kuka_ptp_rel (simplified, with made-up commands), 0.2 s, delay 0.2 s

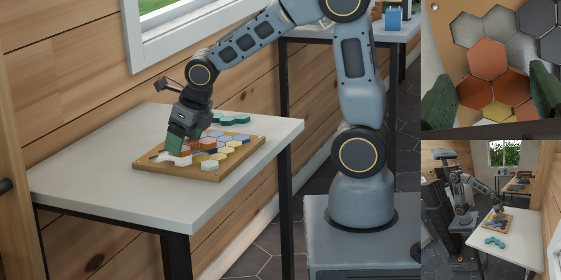R joints 13 -1 124 -6 36 15, 447 -100 59, 34 -14 -93, -40 -91 -1, 78. Torso joints 331. Camera 221 1364 654, 10 -92 -37, -99 -8 -7

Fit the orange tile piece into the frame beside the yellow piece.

PTP_REL {A1 -0.04, A2 0.23, A3 0.21, A4 -0.09, A5 -0.43, A6 0.14}
GRIP(68.5)
